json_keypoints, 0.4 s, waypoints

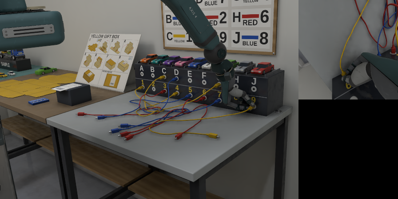R 756 -72 36, 72 -47 -51, -18 58 -79, 0, tips 16 38 124, 16 58 126, 7 45 62. Base. Camera -28 -909 407, 41 87 -28, 89 -44 -7
{"arm": {"points": [670.2, -15.4, 97.4, 758.3, -77.6, 43.8, 754.6, -66.0, 27.9], "thumb": [16.1, 37.9, 124.0], "index": [16.4, 57.7, 125.7], "middle": [6.5, 45.1, 62.4]}, "base": [0.0, 0.0, 0.000]}

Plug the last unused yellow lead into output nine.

{"arm": {"points": [667.2, -15.8, 95.5, 755.9, -77.9, 42.7, 752.4, -66.2, 26.8], "thumb": [17.1, 64.9, 112.0], "index": [21.4, 28.2, 110.7], "middle": [6.5, 45.1, 62.7]}, "base": [0.3, 0.0, -0.001]}
